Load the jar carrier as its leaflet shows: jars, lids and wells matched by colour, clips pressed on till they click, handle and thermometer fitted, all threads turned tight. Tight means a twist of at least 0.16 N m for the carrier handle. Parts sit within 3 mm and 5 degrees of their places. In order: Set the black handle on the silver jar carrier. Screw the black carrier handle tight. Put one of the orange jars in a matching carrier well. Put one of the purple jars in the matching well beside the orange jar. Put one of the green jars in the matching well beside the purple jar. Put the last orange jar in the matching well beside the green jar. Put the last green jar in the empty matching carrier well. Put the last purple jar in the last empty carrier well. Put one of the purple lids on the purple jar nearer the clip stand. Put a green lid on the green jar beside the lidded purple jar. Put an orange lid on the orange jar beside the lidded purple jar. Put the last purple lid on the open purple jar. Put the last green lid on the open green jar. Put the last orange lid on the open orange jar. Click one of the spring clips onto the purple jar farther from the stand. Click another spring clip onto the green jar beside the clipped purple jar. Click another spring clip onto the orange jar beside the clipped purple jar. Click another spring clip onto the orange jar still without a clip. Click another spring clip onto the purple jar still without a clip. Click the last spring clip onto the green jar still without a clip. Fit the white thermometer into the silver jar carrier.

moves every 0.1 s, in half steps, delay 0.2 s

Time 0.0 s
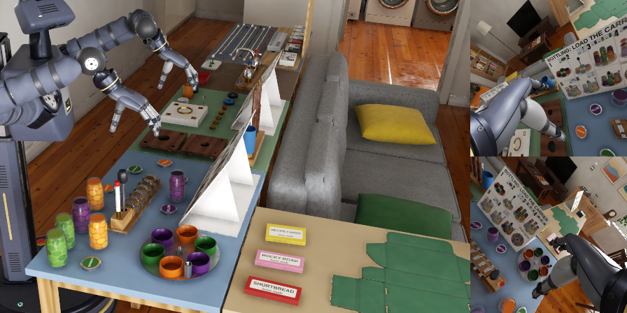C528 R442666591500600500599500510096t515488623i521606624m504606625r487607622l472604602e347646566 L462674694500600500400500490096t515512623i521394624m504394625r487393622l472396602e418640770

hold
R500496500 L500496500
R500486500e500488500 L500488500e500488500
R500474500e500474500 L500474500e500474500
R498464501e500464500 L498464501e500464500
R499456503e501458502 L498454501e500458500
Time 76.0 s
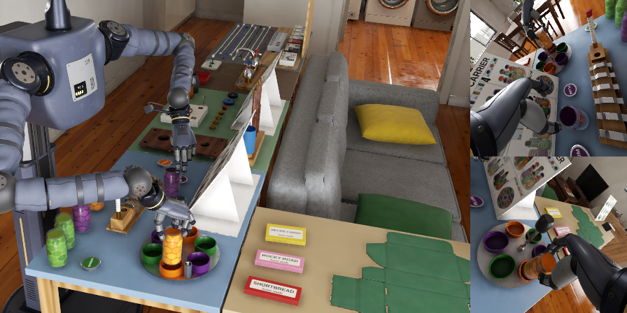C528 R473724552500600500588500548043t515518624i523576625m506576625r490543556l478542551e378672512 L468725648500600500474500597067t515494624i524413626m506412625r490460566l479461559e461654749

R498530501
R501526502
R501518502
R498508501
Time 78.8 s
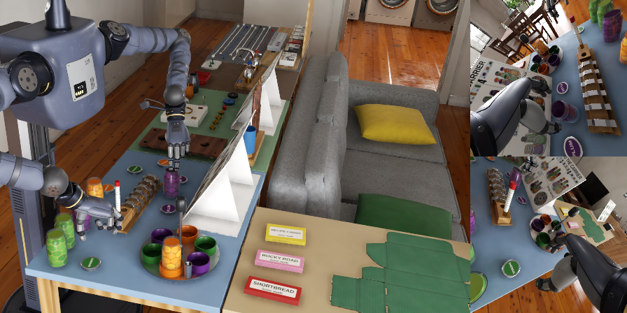C528 R421722547501600500585499552067t515506624i524587625m506588625r490540566l479539559e337634508 L462725654500600500481500598067t515494624i524413626m506412625r490460566l479461559e457651753

R404508535501498502500e462458524
R429506528501496502500e469476519
R456504519e479490513
R478504511e490498506
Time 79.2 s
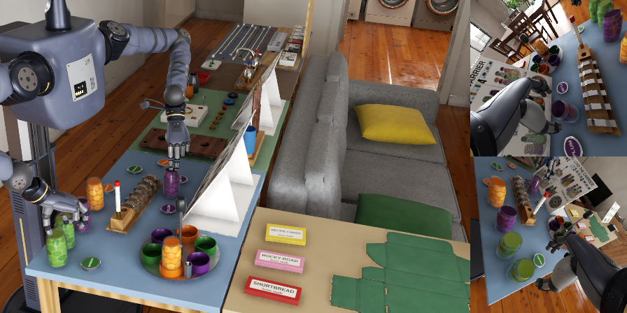C528 R397724554501600500584499554067t515506624i524587625m506588625r490540566l479539559e329619512 L462725654500600500481500598067t515494624i524413626m506412625r490460566l479461559e457651753

Re498500501
hold
hold
L498516501t500496500i500503500m500504500
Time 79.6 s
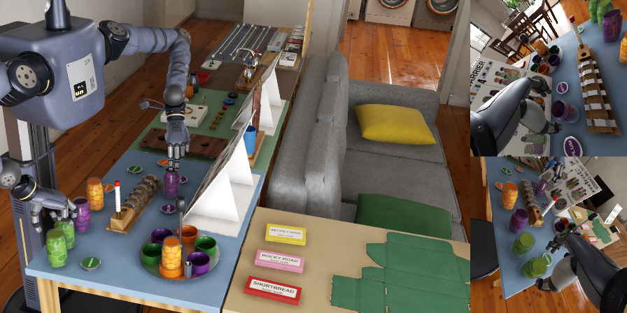C528 R392725557500600500584500555067t515506624i524587625m506588625r490540566l479539559e326618514 L462725654500600500481500598067t515494624i524413626m506412625r490460566l479461559e457651753

L498534501t500495500i500504500m500505500
L498540501i500504500m500505500
L498536501t500496500i500504500m500505500
L500530500t500496500i500504500m500505500
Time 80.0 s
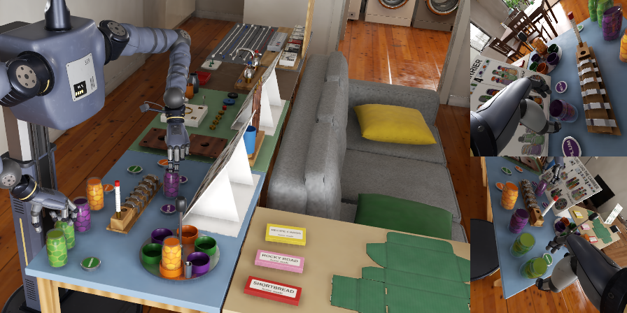C528 R391725557500600500584500555067t515506624i524587625m506588625r490540566l479539559e326618514 L462728654500600500481500598062t515492624i524415626m506415625r490460566l479461559e457652753

L500524500t500496500i500505500m500505500
Lt500496500i500505500m500505500
L500504500t500496500i500505500m500505500
Lt500496500i500506500m500501500
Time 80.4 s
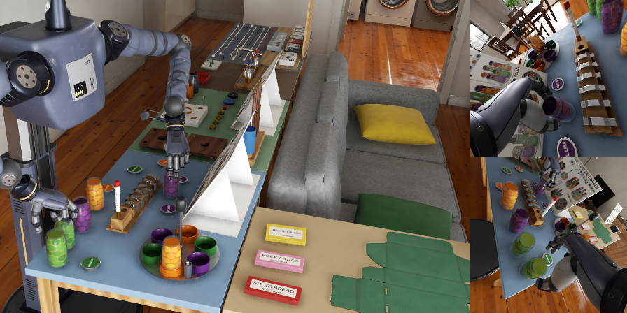C528 R392725557500600500584500555067t515506624i524587625m506588625r490540566l479539559e327618514 L462735654500600500481500598052t515487624i524420626m506421625r490460566l479461559e458656751

Lt500499500i499501500m500501500
Lt500493499i499503499m500504499r500499499l500500499
Lt501487498i499506499m500507498r500500497l501500497
Lt501484498i499508499m500508498
Lr500500497
L500490500t501484498i499510499m500510498r500500497l501500498
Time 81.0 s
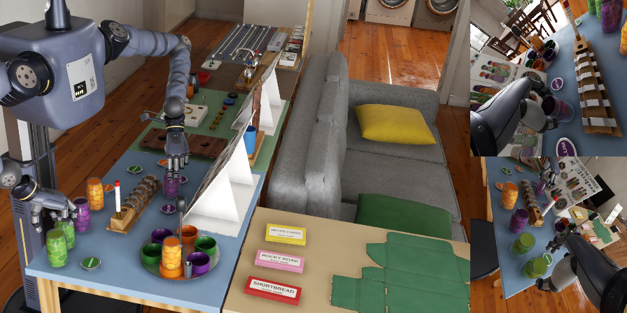C528 R391725557500600500584500555067t515506624i524587625m506588625r490540566l479539559e327618514 L462736654500600500481500598045t515484624i524423625m506424625r490460565l479461558e458656751

L501472497r500500497l501500498
L508446477r500500497l500500498
L516422447t501484497m500508498r500500497l500500498e538488470
L522412418e560494444
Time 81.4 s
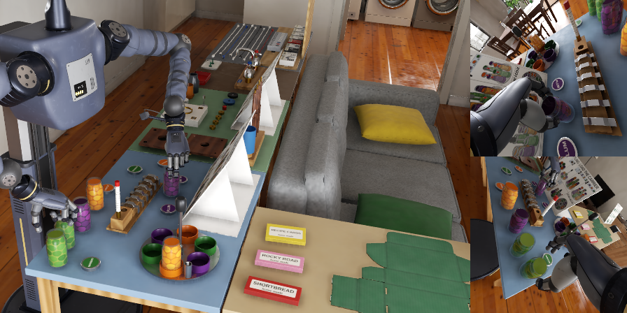C528 R392725557500600500584500555067t515506624i524587625m506588625r490540566l479539559e327618514 L462733654500600500481500598044t515483625i524425626m506425626r490460561l479461555e458655752

L528414403500498500500i499508499r500499497l500499498e571500423
L532420395e573500407
L533424392500498500500e569496398
L532426391500496500500i499508498r500499499l500499499e563490392
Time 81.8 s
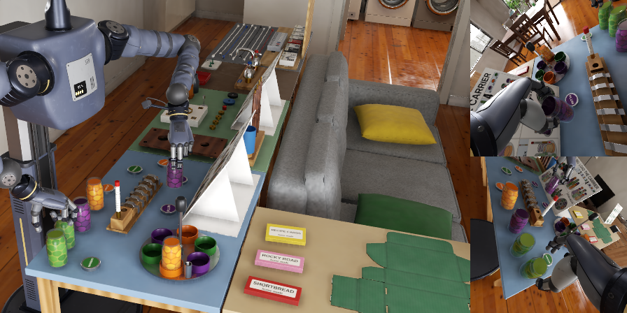C528 R392725557500600500584500555067t515506624i524587625m506588625r490540566l479539559e327618514 L467716638500600500480500598044t515483625i524425626m506425626r490460558l479460553e469654741

L532428391e555480393
L532426391497498499500e544470388
L532426391497498499500r499499499l500499499
L532428391
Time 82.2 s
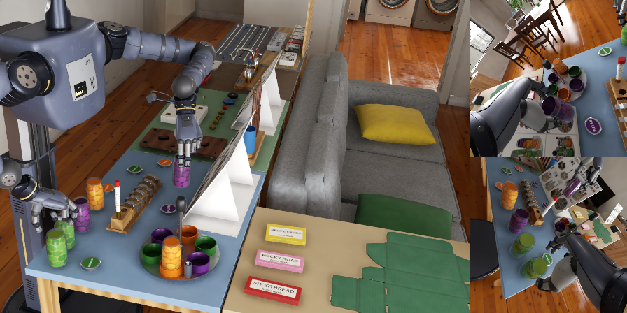C528 R392725557500600500584500555067t515506624i524587625m506588625r490540566l479539559e326618514 L474701614500600501478499598044t515483625i524425626m506425626r490459557l478459552e483652717

L531428393500496500500
L530432396
L530442400
L528466407497498499500
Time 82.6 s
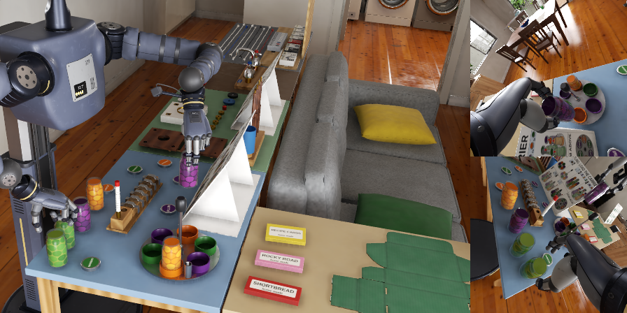C528 R392725557500600500584500555067t515506624i524587625m506588625r490540566l479539559e327618514 L481685590499600501477499597044t515483625i524425625m507425626r490458556l478458551e488644693

L525498417e488492421
L523536428499498498500e485510435
L520576441499498498500e483536445
L515610456e482556460
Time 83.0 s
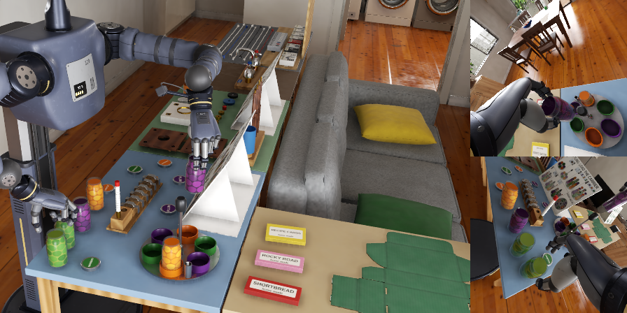C528 R392725557500600500584500555067t515506624i524587625m506588625r490540566l479539559e326618514 L488679567499600500475499597044t515483624i524425625m507425626r490458556l478458551e486641669

L511626472e482564475
L507630484e481566484
L503628492e479566489
L502608499499498498500e480556493
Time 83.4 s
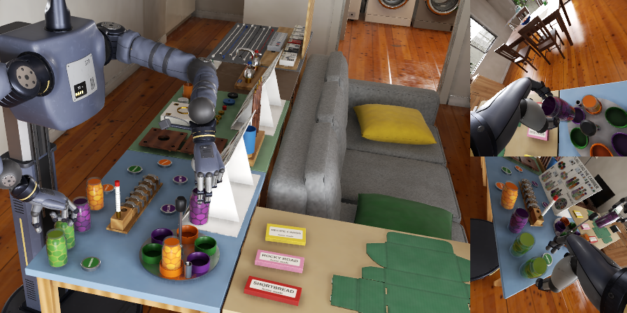C528 R392725556500600500584500555067t515506624i524587625m506588625r490540566l479539559e326618514 L490699559499600501475499597044t515483624i524425625m507425626r490458556l478458551e483650662

L498576501e485540495
L499542503e493522498
L499516503
hold
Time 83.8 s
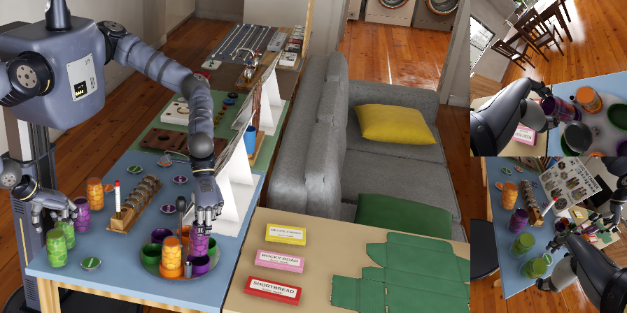C528 R392725557500600500584500555067t515506624i524587625m506588625r490540566l479539559e327618514 L491722557500600501474499597044t515483624i524425625m507425626r490458556l478458551e479661660

hold
hold
R501524502t500507500i500495500m500495500 L500510504497500497500
R501546502 L498524507496500495500
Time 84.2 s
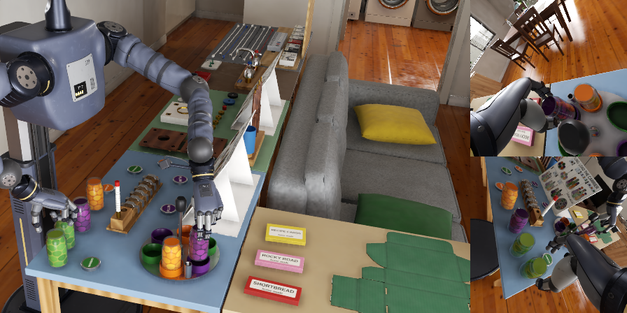C528 R392725557500600500584500555067t515506624i524587625m506588625r490540566l479539559e327618514 L491724557500600500474500597044t515483624i524425625m507425626r490458556l478458551e478663660

R500550500i500495500m500495500 L498532505
R497542499t500505500i500495500m500495500 L498530501
R498526501i500495500m500495500 L498526501
Rt500504500i500495500m500495500 L501518502
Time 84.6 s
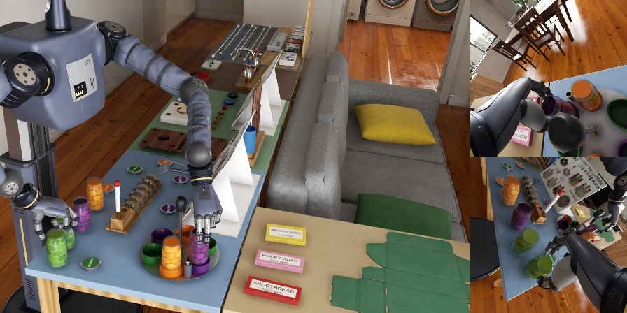C528 R392732557500600500584500555056t515512624i524583625m506583625r490540566l479539559e327626513 L491729558502600499474502597044t515483624i524425625m507425626r490458556l478458551e478665661

Rt500499500i500495500m500495500 L501508502
Ri500495500m500495500
Rt500503500i500499500m500499500
Rt500511499i499498499m500498499r500500498l500500499
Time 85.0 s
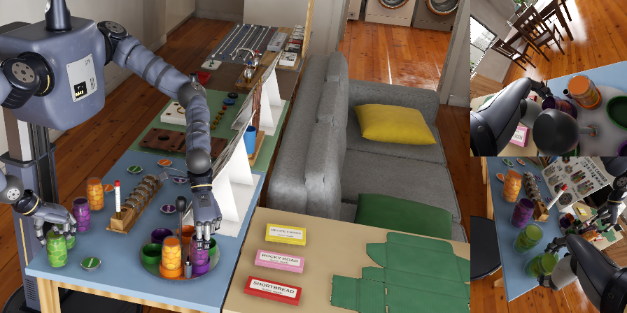C528 R392736557500600500584500555048t515514624i524577626m506578625r490540566l479539559e327630512 L491733558502600498474502597044t515483624i524425625m507425626r490458556l478458551e476668660

Rt501517498i499495499m500496498r500500497l501500497 L498500501t500488498i500506499m499507498r500499500
Rt501516498i499493499m500493498 L500502500t500496500i500502500m500502500
Rt501516498i499491499m500491498r500500497l501501497 Lt500501500i500499500m500499500r500501500
Rr500500497 Lt500502500i500498500m500497500r500501500
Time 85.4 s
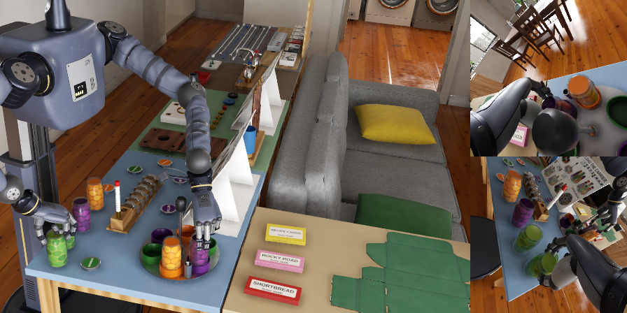C528 R391736557500600500584500555046t515516624i524577625m506577625r490540564l479539558e327630512 L491733558502600498474502597044t515483624i524425625m506425626r490458556l478458551e476668660

Rl500500498 Lt500503500i500496500m500496500
Rr500500497l500500498 L500500500t500504500i500496500m500495500
L498494501t500510500i500490500m500489500r500501502l500502504
Rr500501497l500501498 L498480501t500508500m500491500r500501506l500501503
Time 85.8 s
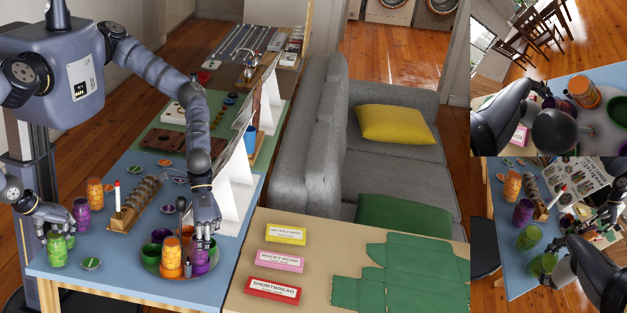C528 R392736557500600500584500555045t515517624i523576625m506576625r490540561l479540555e327630512 L491734558502600498474502596049t515486625i524422625m506422626r490459556l478458551e476668660

R500498500 L500462500t500505500r500501505l501502506
R502482499 L499430503500502500500t500501500l501501503e520460507
R510464498r499501499l500501499 L498404505r500499504l500500502
R532446494 L489400511500506500500r500500504l500500502
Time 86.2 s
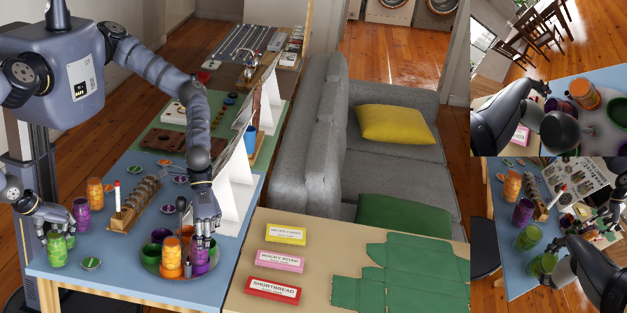C528 R392735557500600500584500555044t515517624i523576625m506576625r490541558l479541552e327628512 L490728558502600498474502597068t515495625i524413625m506412626r490460561l478460555e479664662

R553434488500498500500e513466499 L482408515500510500500r500499503
R573430484500496500500r500501499 L474416521501518502500r500500502
R594428478500496500500 L459426533503526501500l501500501
R607430477500496500500 L441442547503534501500l501500501
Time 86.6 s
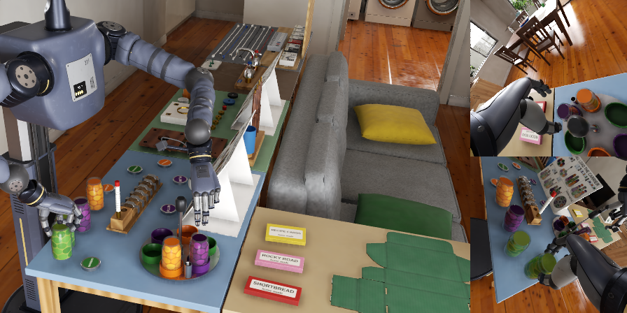C528 R400723554500600500583500556044t515517624i523576625m506576625r490541557l478541552e329622512 L488707561503600498480503598068t515495625i524412625m506412626r490459565l478461558e483654666

R613430477499496498500 L426464559501544502500e515482550
R615432481501496497500 L415488568501552502500l500500501
R615432487502496499500 L408508573501556502500
R615432498500496500500 L403520577501558502500
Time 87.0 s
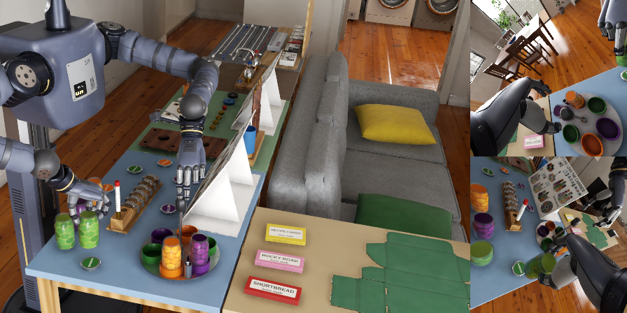C528 R420711550500600500581501558044t515517624i523576625m506576625r490542556l478542551e334630509 L476696570502600498503502600068t515495625i524412625m506412626r490459566l479461559e486650674

R612432507499496498500 L403524577503558501500
R611432521499496498500 L401526577503558501500
R608432533498496501500 L401526577503560501500e497518525
R604434545498496501500 L401526577503560503500e497518519
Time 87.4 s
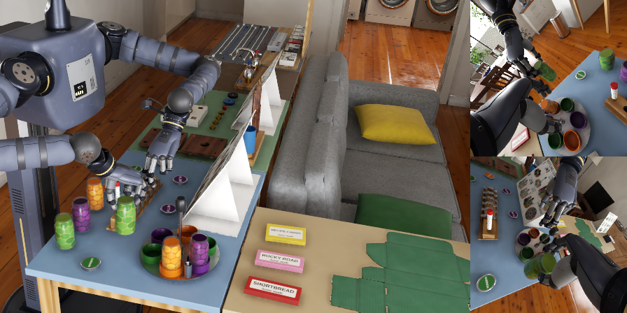C528 R448694549500600501579500561044t515517624i523576625m506576625r490542556l478542551e360653505 L454700588502600498549501587068t515495625i524412625m506412626r490459566l479461559e487655686

R601436555499496498500 L401526577503558503500e495518510
R595444561499496498500 L401526577501558502500e494520502
R587458563499496498500 L401526576501560502500
R577486560499496498500 L401530576503558501500
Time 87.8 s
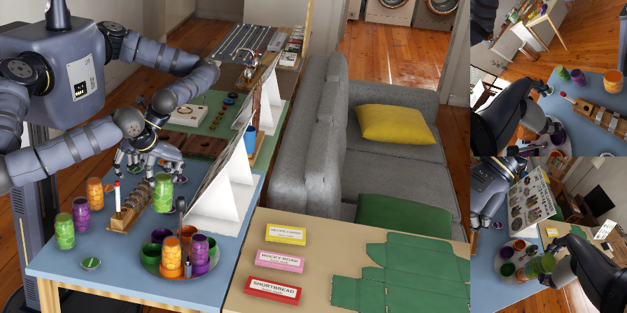C528 R468682558499600500577500564044t515517624i523576625m506576625r490542556l478542551e383658508 L435704602500600499578500563068t515495625i524412625m506412626r490459566l479461559e486657689

R568516553499496498500 L404536574502556499500
R555550543 L414548566502552499500
R545580534499498498500 L427560555503542501500
R534604525 L448560538501530502500
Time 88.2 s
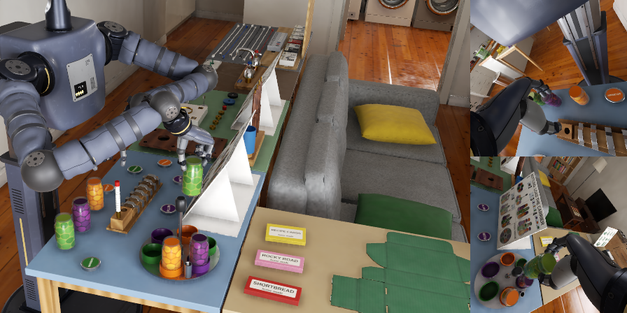C528 R486679570499600500575501566044t515517624i523576625m506576625r490542556l478542551e405659517 L414711619501600499597500524068t515495625i524412625m506412626r490459566l479461559e484663686

R524620518 L472548522501516502500
R516626513e491550521 L488532509500506500500e495510498
R507624508502498499500e486546518
R501604502e487540516
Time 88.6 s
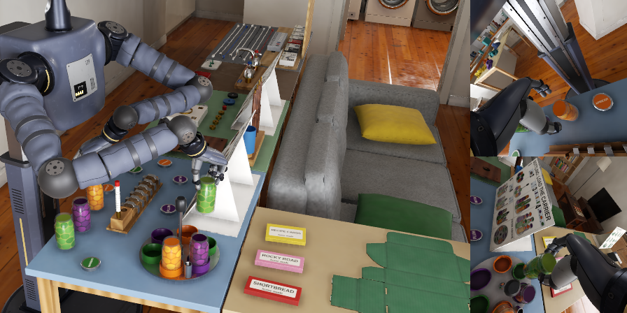C528 R494700576500600499574501567044t515517624i523576625m506576625r490542556l478542551e409668523 L403723628500600500600500500068t515495625i524412625m506412626r490459566l479461559e481671682

R497574499499500498500 L500500500
R497538499 L500500500
R498514501
hold
